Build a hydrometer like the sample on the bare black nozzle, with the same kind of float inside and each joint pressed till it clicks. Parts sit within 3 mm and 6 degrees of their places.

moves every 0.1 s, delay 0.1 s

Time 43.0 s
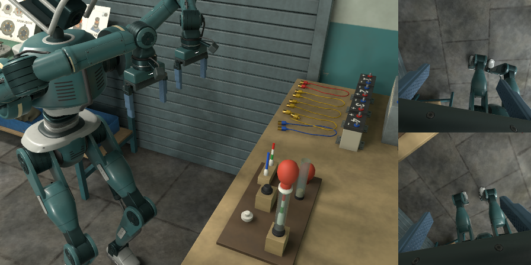C533 R464640501500600499431500428110e398597467 L495649565501600500431501428110e485593640

hold
B503499498
B512497493
B525493486
B538490479
B548487473
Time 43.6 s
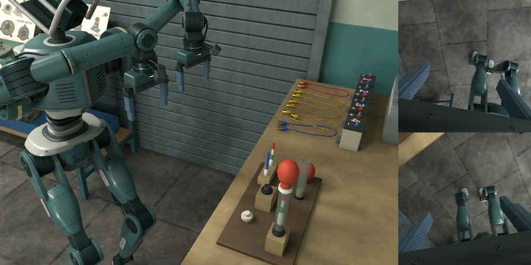C533 R466640491500600499428500430110e399597459 L500649554501600500428501430110e492593628

B555484469
B561482466
B564481464
B564481463
B561482464
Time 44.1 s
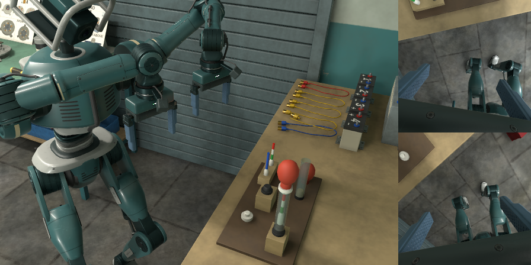C533 R472640452500600500420500440110e401597429 L513649510501600500420501440110e514593586

B557484467
B549486472
B540489478
B529492484
B516496490
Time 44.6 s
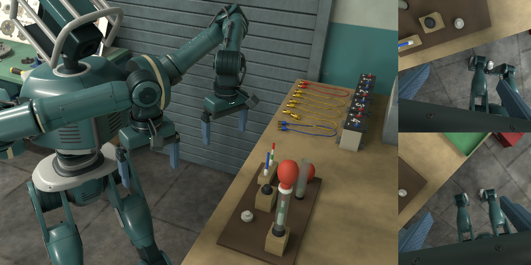C533 R472641424500600500415500447110e400597409 L518649478501600500415501447110e526593555

hold
hold
hold
hold
hold
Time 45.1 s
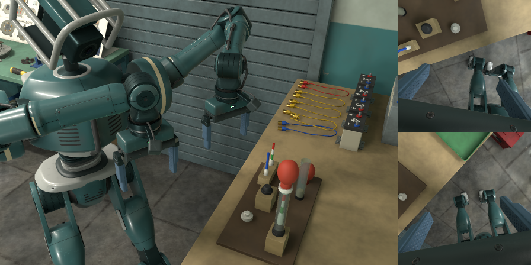C533 R472640421500600499415500448110e400597405 L519649475501600500415501448110e528593550

hold
hold
L508503503500496500460
L517507506499492499460
L528512509498487499460
L535514512498484499460
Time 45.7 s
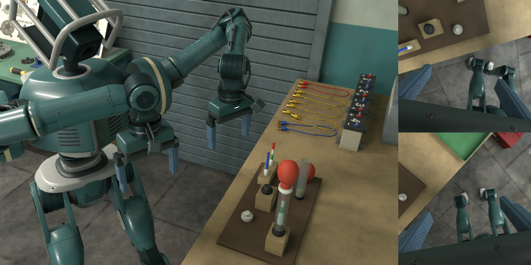C533 R472640421500600499415500448110e400597405 L523651476502600499419501442095e530597553

L539515513499482499462
L539516513499482498500
L539516513499482497500
L540516514499482497500
L540516514499481498500
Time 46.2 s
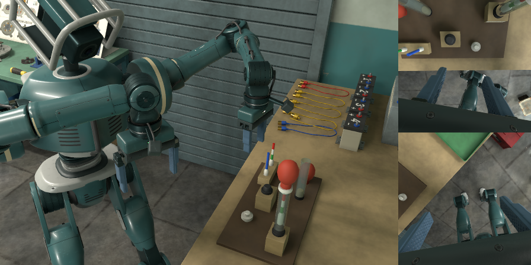C533 R472640421500600499415500448110e400597405 L544659482505600497441500419052e532609559

L539516514499481498500
L539515513499482497500
L540515514500482497500
L540516514500482497500
L540516514500481497500
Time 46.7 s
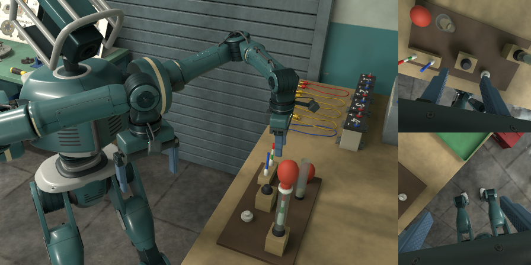C533 R472640421500600499415500448110e400597405 L562666488509600497468500405052e533615561

L539516514500482497500
L537514513500483497500
L529511510500486498500
L520507507500490498500
L510503503
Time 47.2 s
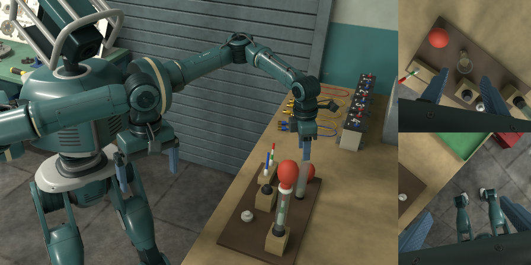C533 R472640421500600499415500448110e400597405 L583674495513599500500500400052e535615557

L504501501
hold
hold
L499509498
L499519497
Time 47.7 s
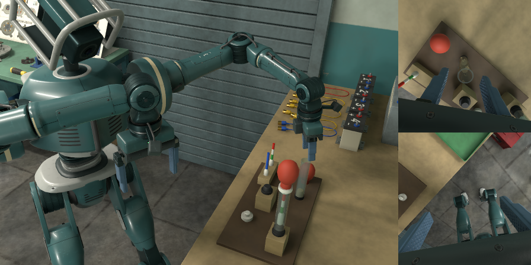C533 R472640421500600499415500448110e400597405 L584675495514599500502500400052e535615557

L500529498
L500532499
L500528500
L500521500
L500511500
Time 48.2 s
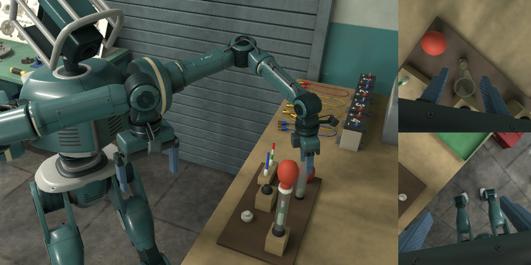C533 R472640421500600499415500448110e400597405 L584688494514599501502500400052e537618556

hold
hold
hold
hold
L500500500500500500460
L500500500500500500460
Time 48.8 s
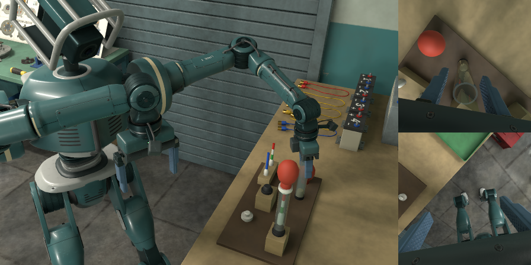C533 R472640421500600499415500448110e400597405 L584691494514599500502500400048e537618555

L500500500500500500460
L500500500500500500461
hold
hold
L500495500
L500485500
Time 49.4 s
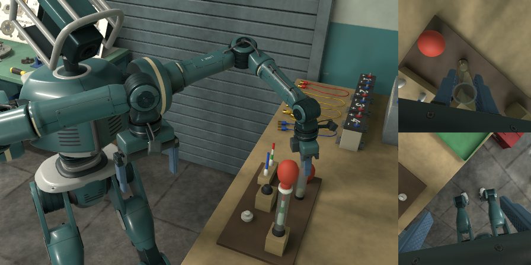C533 R472640421500600499415500448110e400597405 L584691494514599500502500400029e537618555

L500473499
L500463499
L493459497
L480461493
L466469489
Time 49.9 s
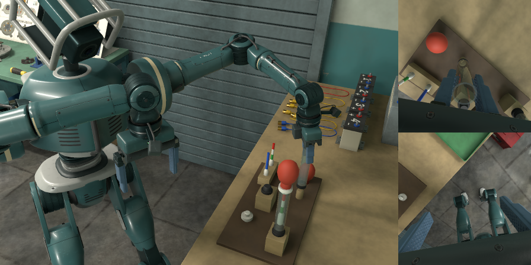C533 R472640421500600499415500448110e400597405 L582675493514599500502500400029e535614558

L457479487
L454489486500499501500
L455495486
L464498488
L476500492
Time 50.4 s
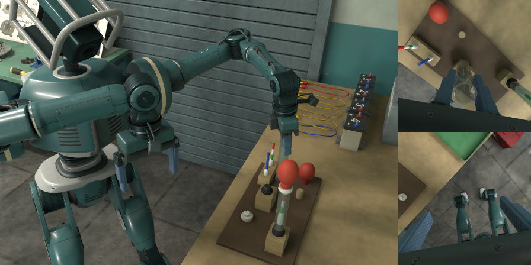C533 R472640421500600499415500448110e400597405 L560667488514599500503500400029e533612560

L487501496
L493501498
hold
hold
hold
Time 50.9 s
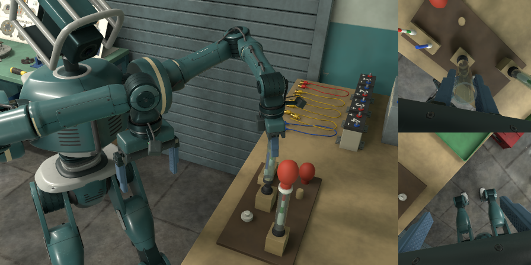C533 R472640421500600499415500448110e400597405 L555667486514599500503500400029e533611560

L501507501
L501514501
L500515501
L500512500
L500511500
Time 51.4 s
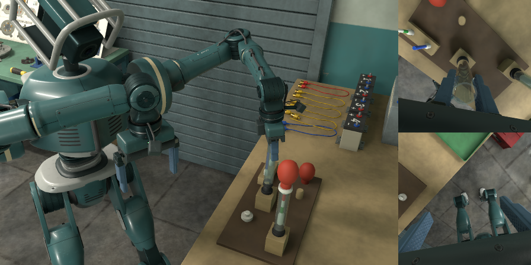C533 R472640421500600499415500448110e400597405 L555671486514599500503500400029e533614560

L500513500
L500513500
L500513501501500501500
L500514501
L500514501
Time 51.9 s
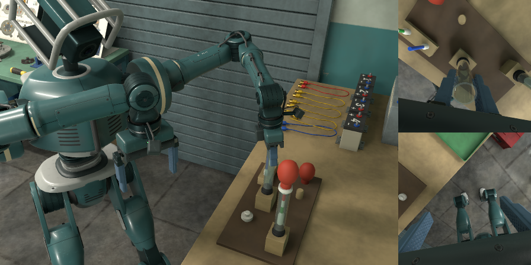C533 R472640421500600499415500448110e400597405 L555675486514599501503500400029e534614559

L500510501500500501500
L500505501
L500501501500500500500
L500497500
L500496500500500500500
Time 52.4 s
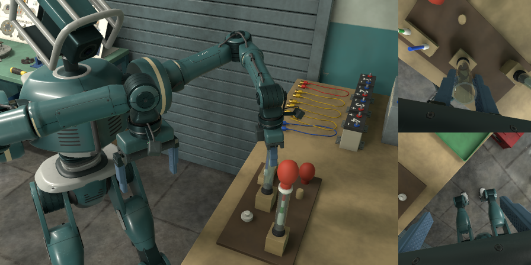C533 R472640421500600499415500448110e400597405 L555675486514599501503500400029e534615560

hold
hold
hold
L500503500
L500505500
hold
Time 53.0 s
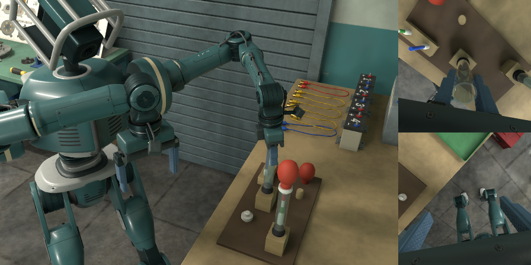C533 R472640421500600499415500448110e400597405 L555675486514599501503500400029e534615560

L500501500500500500517
hold
hold
hold
hold
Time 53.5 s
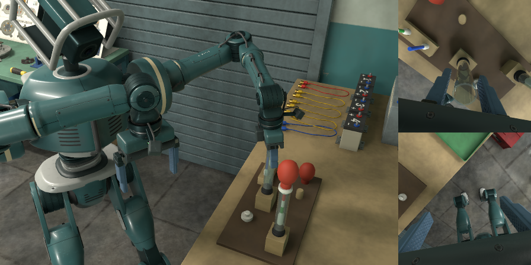C533 R472640421500600499415500448110e400597405 L555675486514599501503500400046e534615560

hold
L501488500
L501475500
L500463501
L500460504500500501500
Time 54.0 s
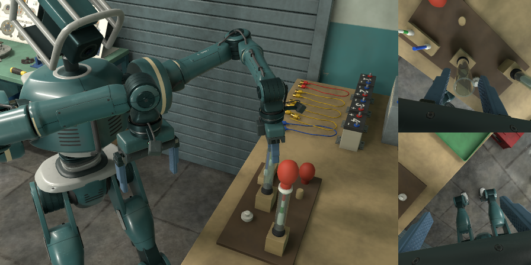C533 R472640421500600499415500448110e400597405 L555669486514599500503500400046e533613560

L503472512500500502500e498509509
L504489519
L505500522500500502500e499531516
L505501522500501502500e493511515
L505507525500501502500e483485518
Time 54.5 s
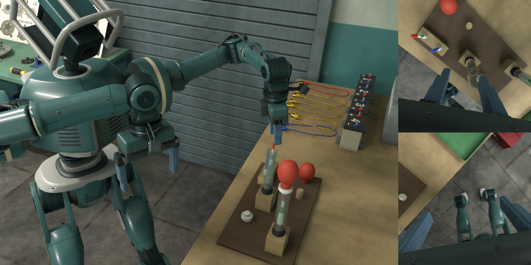C533 R472640421500600499415500448110e400597405 L558659495511599500502499400046e531619566

L506516533501500503500e475472523
L507523540500500503478
L509528543500500504500
L509532544500500504500
L509534542500500504500
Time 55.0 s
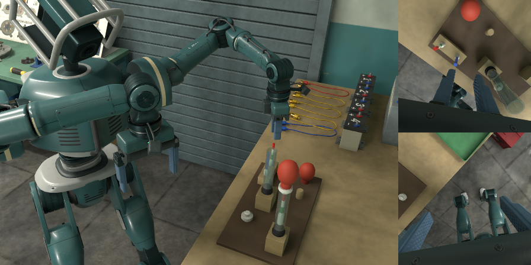C533 R472640421500600500415500448110e400597405 L562671515504600500502500400024e519608577

L508532539500500503500
L506525530500500503500
L503517520
L501508509
hold
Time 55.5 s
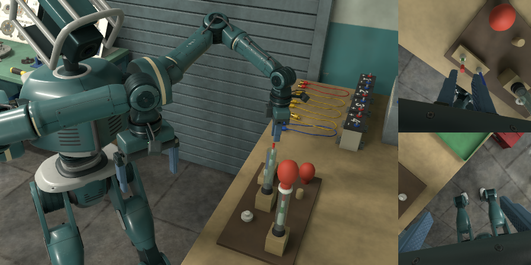C533 R472640421500600500415500448110e400597405 L565683528500600499502499400024e516606580

L500500500
hold
L500503500
L500510500
L499515501
L499515501
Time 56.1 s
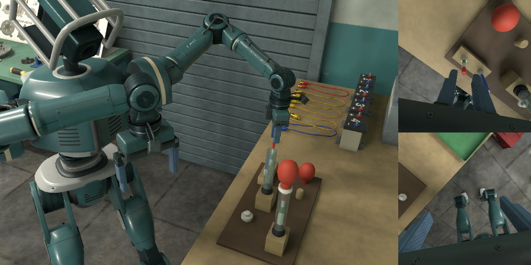C533 R472640421500600499415500448110e400597405 L565686529500600500502500400024e516607580

L500511500
L500507500
hold
hold
L500500500
hold
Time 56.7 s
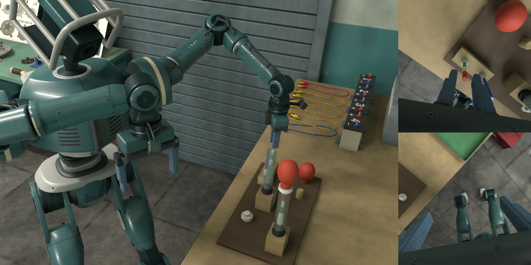C533 R472640421500600499415500448110e400597405 L565690529501600500502500400024e517607579

hold
L500500500500500500482
hold
hold
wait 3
L500497500500500500497
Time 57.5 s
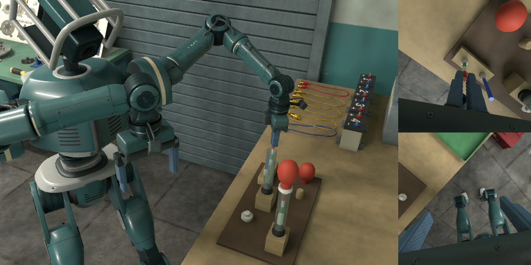C533 R472640421500600499415500448110e400597405 L565690529501600500502500400007e517607579

L500487500
L500476500
L500465500
L500457498
L500452495
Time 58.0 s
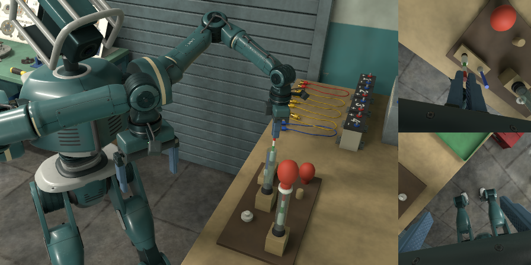C533 R472640421500600499415500448110e400597405 L565676528501600500502500400007e514604581

L499450490
L497451484
L496453479
L495456473
L494459468501499501500
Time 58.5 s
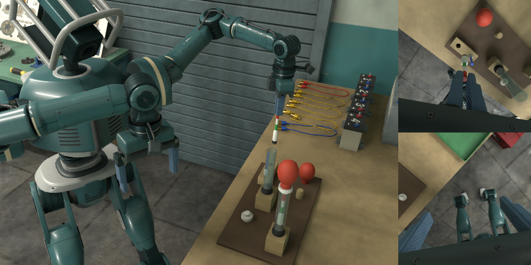C533 R472640421500600499415500448110e400597405 L563653521501600500502500400007e514602579

L493463463
L492468460e516487473
L491472458e510478470
L491476456e506472467
L491481455
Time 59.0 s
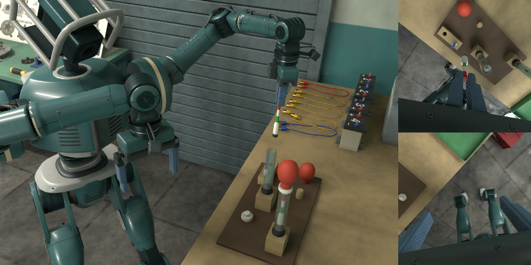C533 R472640421500600499415500448110e400597405 L559635502500600501502501400007e522596566

L492488460
L494496471
L497501483
L499503493
L500503497
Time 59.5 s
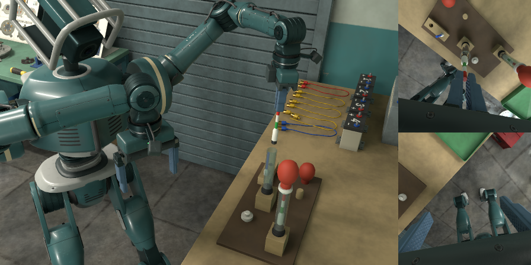C533 R472640421500600499415500448110e400597405 L555631486500600501502501400007e522586553

hold
hold
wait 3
L500500501
hold
hold
